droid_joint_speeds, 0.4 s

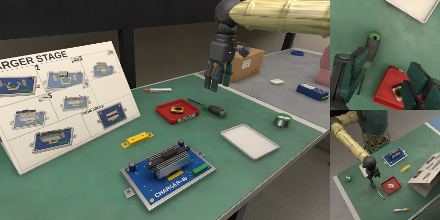R joints 129 28 47 64 -50 -87 2, 911 -286 147, 1 1 -100, -34 94 0, 60. Torso joints 469. Base. Camera 341 163 440, 79 -34 -51, -38 -92 3

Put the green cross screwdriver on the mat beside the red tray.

done
